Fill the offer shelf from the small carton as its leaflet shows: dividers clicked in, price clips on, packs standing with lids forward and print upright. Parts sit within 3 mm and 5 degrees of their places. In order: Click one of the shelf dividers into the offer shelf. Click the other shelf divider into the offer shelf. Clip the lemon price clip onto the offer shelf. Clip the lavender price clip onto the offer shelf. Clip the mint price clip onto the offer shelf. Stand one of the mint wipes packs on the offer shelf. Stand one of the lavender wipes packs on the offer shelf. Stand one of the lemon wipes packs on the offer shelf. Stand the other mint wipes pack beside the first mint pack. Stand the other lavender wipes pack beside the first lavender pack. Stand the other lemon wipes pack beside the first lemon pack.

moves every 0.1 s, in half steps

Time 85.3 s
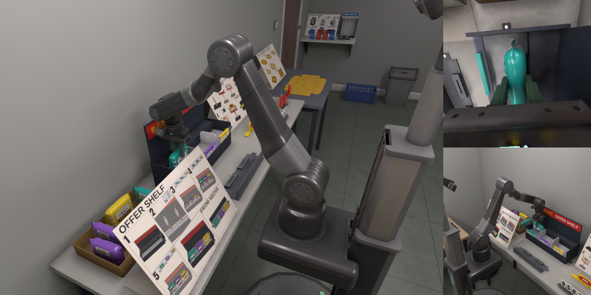C533 R446664486500600500409500542028e502549437

R502516499500500500514
R502508499
hold
hold
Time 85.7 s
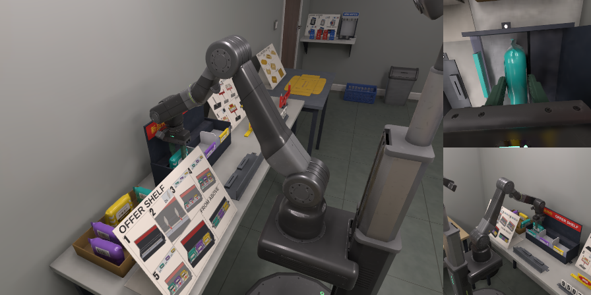C533 R446665486500600500409500542042e501550438

hold
hold
hold
hold
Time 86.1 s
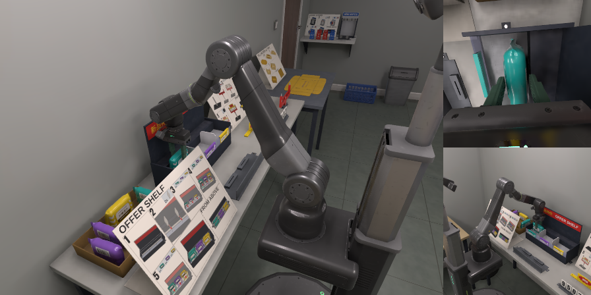C533 R446665486500600500409500542042e501550438

hold
hold
R501478497
R501454497501498502500
R501440493503492501500
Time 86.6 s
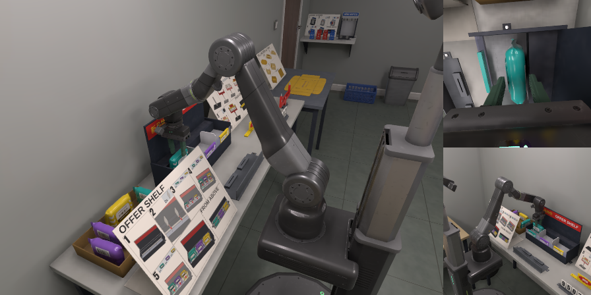C533 R446659485499600500409500541042e503548437

R498438484502484499500
R484454452500472500500
R470474419500460500500
R463490401500456500500
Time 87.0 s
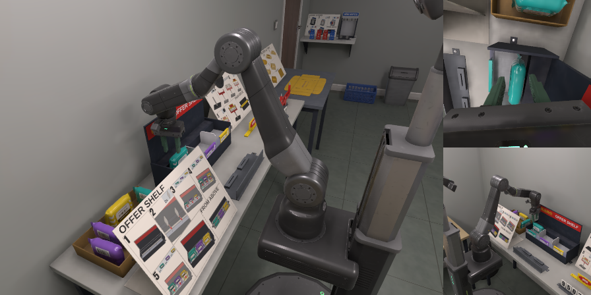C533 R441651473500600501402500518042e507544430

R462496399500456500500
R458500400500456500500
R455500402498456501500
R450502406498456501500
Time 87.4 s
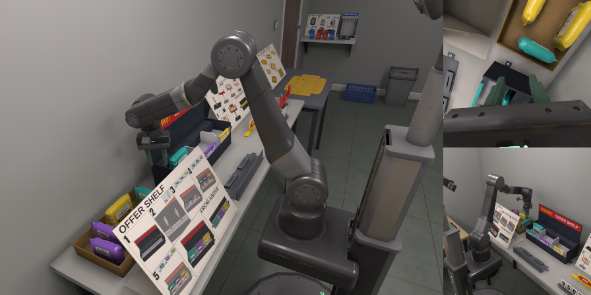C533 R431651451500600500401500484042e504544420

R447502409500456500500
R443502411500458500500
R441500412498458501500
R440502413498456501500
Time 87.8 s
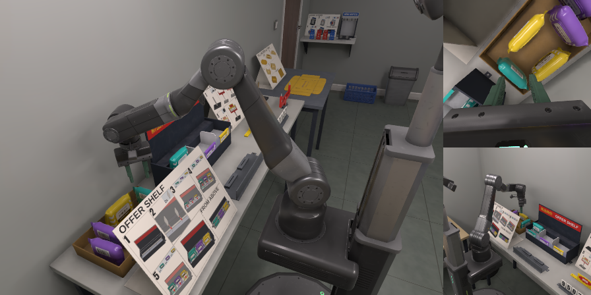C533 R418651432500600500412500453042e498547412

R438502413500456500500
R438502415500456500500
R440504414498456501500
R441512416498456501500
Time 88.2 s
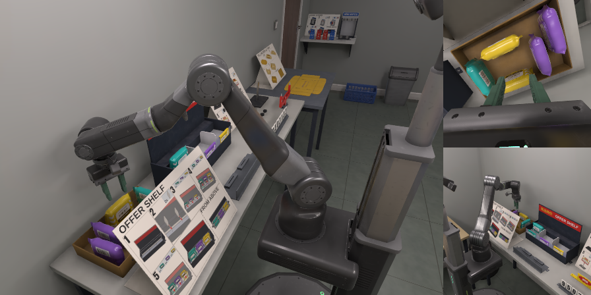C533 R404653413500600500432500426042e489554404

R443522422498458501500
R456538441499464503500
R473548461501470502500
R488542481500478500500
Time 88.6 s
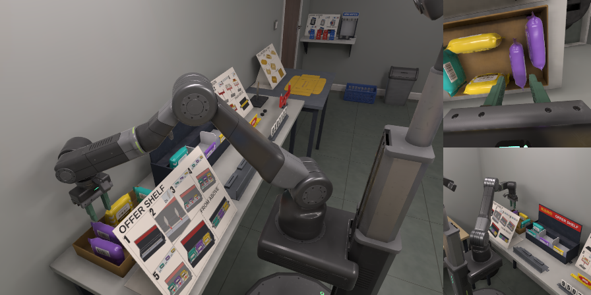C533 R395662401500600501454501411042e480562397

R498528494498486501500
R503514501
hold
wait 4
R503496503
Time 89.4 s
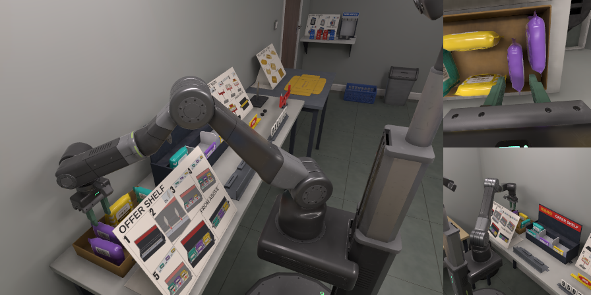C533 R395665401500600500457500410042e478564396

hold
R503498503
hold
hold
R503518501
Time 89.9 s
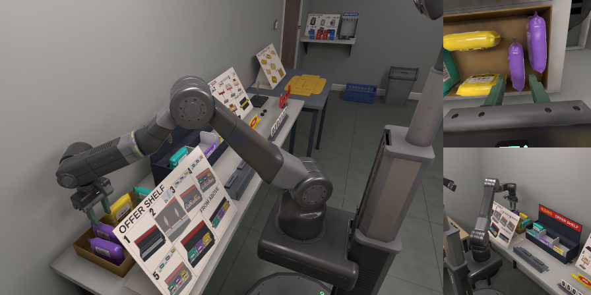C533 R395664401500600500457500410042e478564397

R501538502
R501552502
R503554501
R503548503
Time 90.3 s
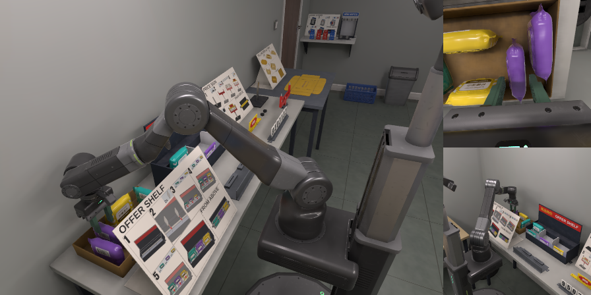C533 R395673401500600500457500410042e475568396

R503538501
R503526501
R503516501
R503506501
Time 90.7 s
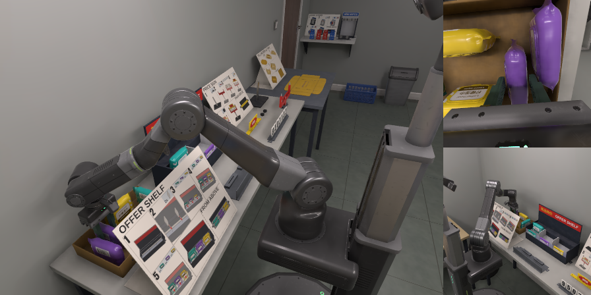C533 R395682401500600500457500410042e472571396

hold
hold
R503498501500500500485
hold
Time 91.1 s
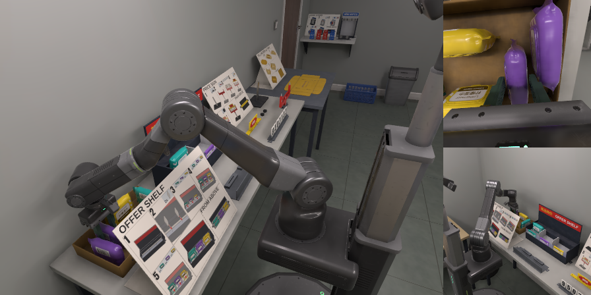C533 R395682401500600500457500410042e472572396

hold
hold
R503496501501500502496
hold
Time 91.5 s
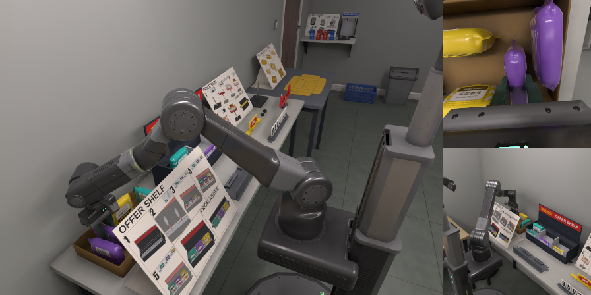C533 R395682401499600500457500410028e472571396

hold
R503498501
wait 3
R503476501
R503452501
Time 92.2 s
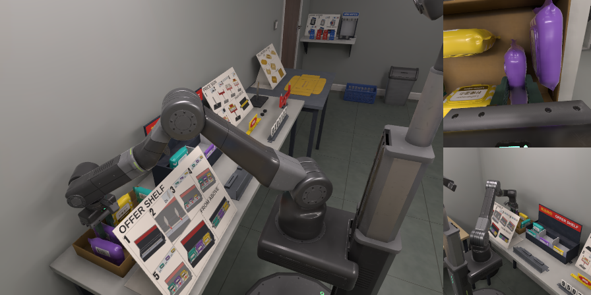C533 R395682401500600500457500410028e473571396

R503430501
R503416501
R503402501500504500500
R505394502499512498500
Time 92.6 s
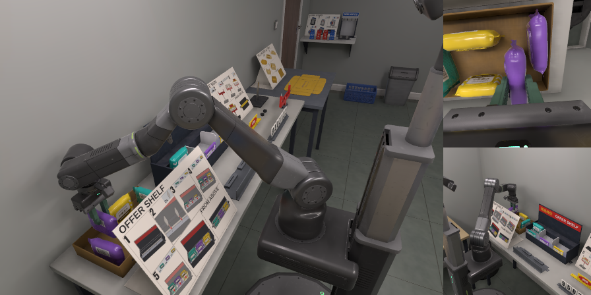C533 R395663401499600500456500410028e479563397

R510394513500522500500
R518400527500528500500
R533416547500532500500
R545436566500534500500
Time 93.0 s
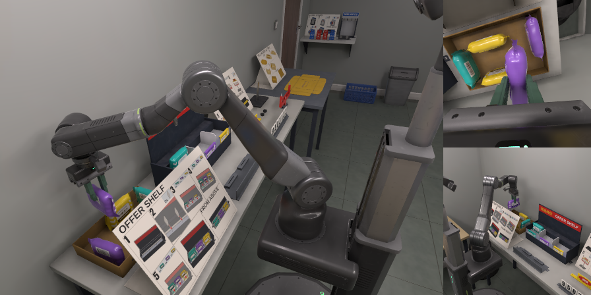C533 R399642407499600500439500420028e487555400

R551460581499532498500
R556480587499532498500
R558494591500532500500
R558496591500532500500
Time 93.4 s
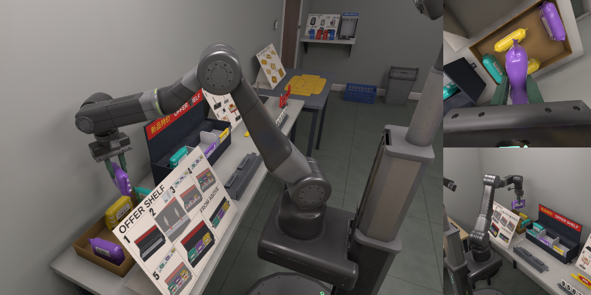C533 R408637423500600500424500436028e496548408

R558496591500532500500
R558498591500534500500
R558498591502534499500
R554498592502532499500
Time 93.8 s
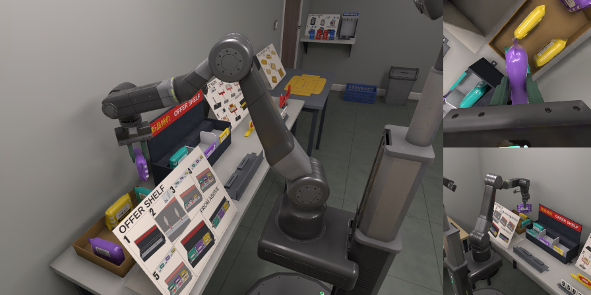C533 R421637443500600500410499457028e503544416

R554498592500532500500
R552498593500532500500
R552498593502532499500
R552498593502534499500
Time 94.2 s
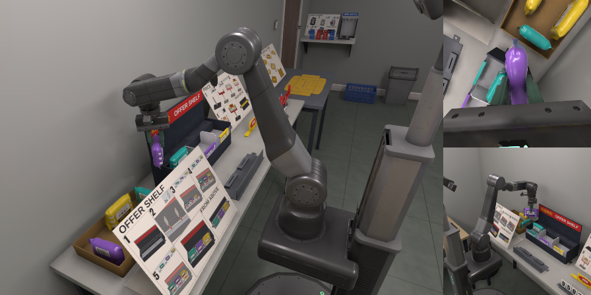C533 R432637463500600500402500480028e508542424

R552500593500534500500
R552500593500532500500
R550498594502532499500
R549498592502532499500
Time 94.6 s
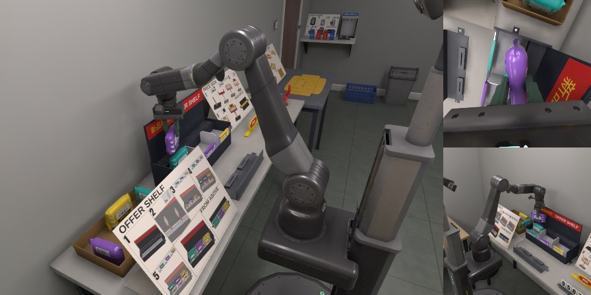C533 R444638487500600500400500508028e511543433

R551498591500532500500
R551500591500532500500
R551500591502532499500
R550502588502532499500
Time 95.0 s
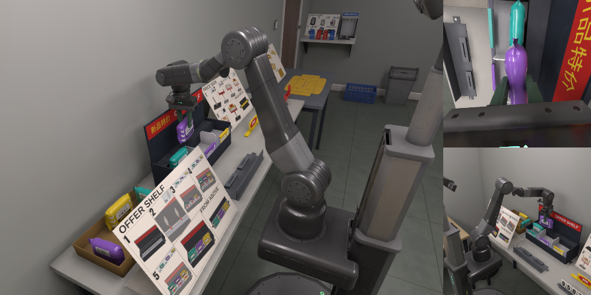C533 R455638507500600500405500532028e512545443

R538516571502522499500
R527532549
R515532524500502500500
R508524508
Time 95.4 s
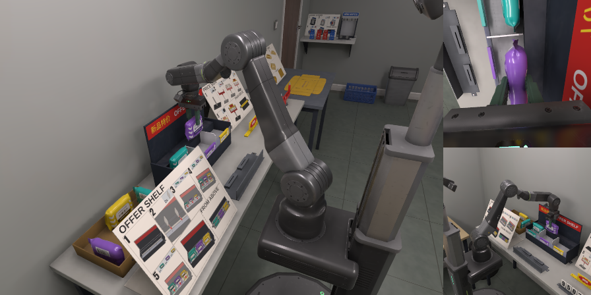C533 R461644519500600500409500542028e511549450

R501512497
R500502496
hold
hold
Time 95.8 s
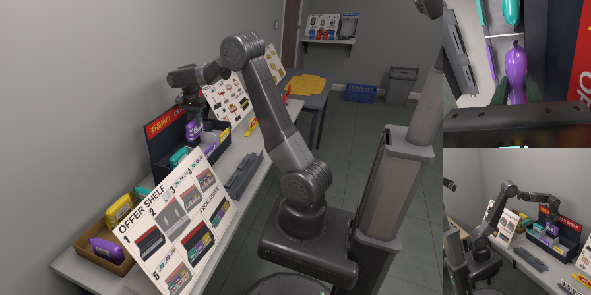C533 R461646519500600500409500542028e511549451

hold
hold
hold
R500498496
R500498494
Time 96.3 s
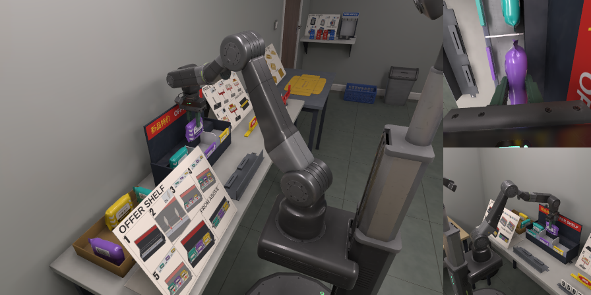C533 R461646519500600500409500542028e511549451

hold
hold
hold
hold
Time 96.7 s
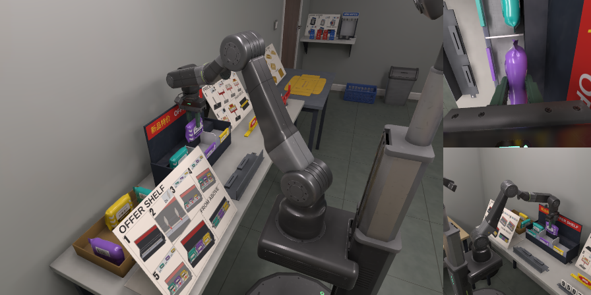C533 R461646519500600500409500542028e511549450

hold
hold
R502522499
R502546499503500501500
R501560497
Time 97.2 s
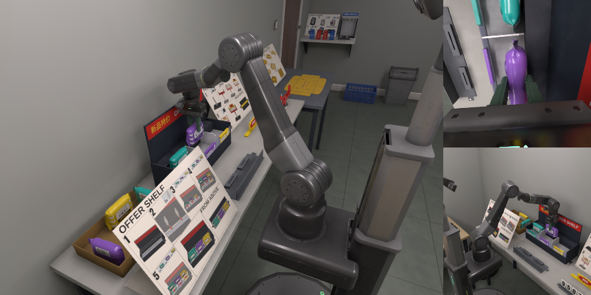C533 R461653519500600501409500542028e510551452

R501558497
R501552497
R502540499
R501526497
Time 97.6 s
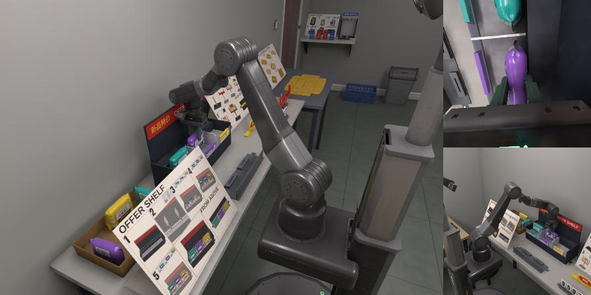C533 R461663519500600501409499542028e506554455

R501518497500500500513
hold
R501500497
hold
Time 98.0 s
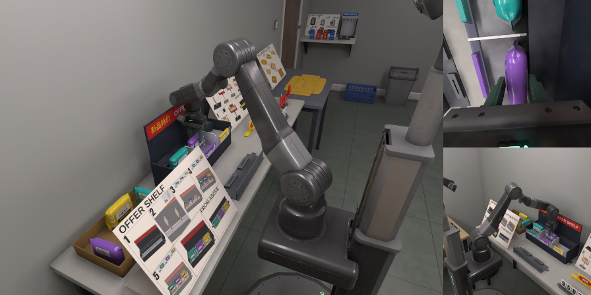C533 R461665519500600501409499542041e506555455

hold
hold
hold
hold
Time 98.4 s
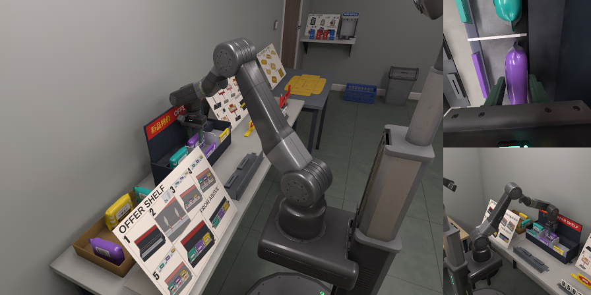C533 R461665519500600501409499542041e505555455

hold
R501476497
R501454497498500501500
R500440494
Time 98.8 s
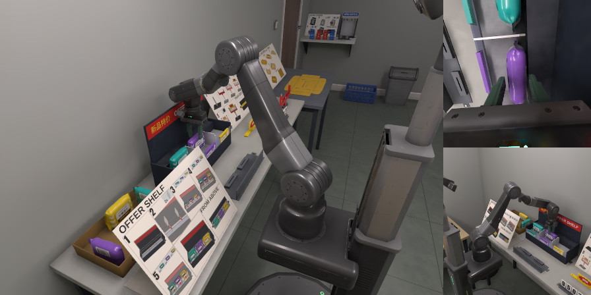C533 R461659519499600500409499542041e507553454

R498440484499500498500
R482454451
R470474417
R463488401
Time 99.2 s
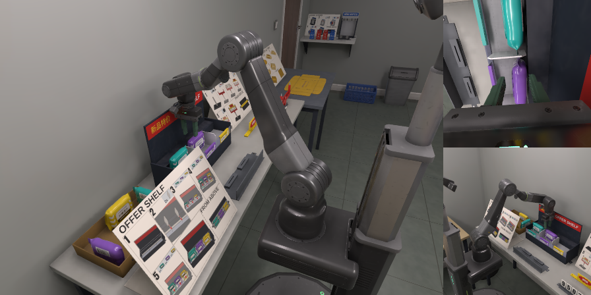C533 R457651509500600500409500542041e509548446

R463496396
R463502396
R462502399
R462500399
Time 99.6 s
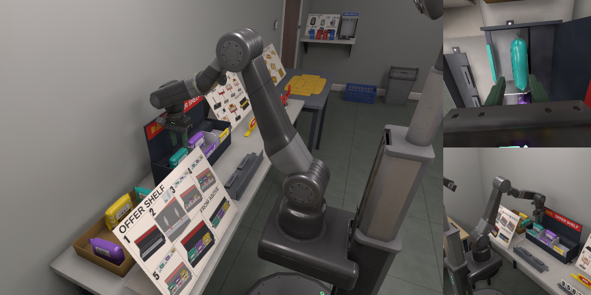C533 R447651484500600500409500542041e508545435

R464500398
R464500398
R462500399498502501500
R463500401
